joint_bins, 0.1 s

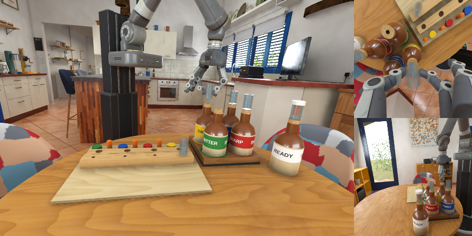R joints -6 37 -8 106 -5 46 152, 585 -4 274, -3 0 -100, -98 -18 3, 28, tips 0 -28 175, 30 95 176, 0 24 178, -30 95 176. Torso joints 888. Camera 936 -707 348, -58 77 -26, 79 61 5

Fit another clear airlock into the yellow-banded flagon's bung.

131 131 131 128 126 125 131 23 128 128 128 128 128 128 128 128 128 128 128 128 128
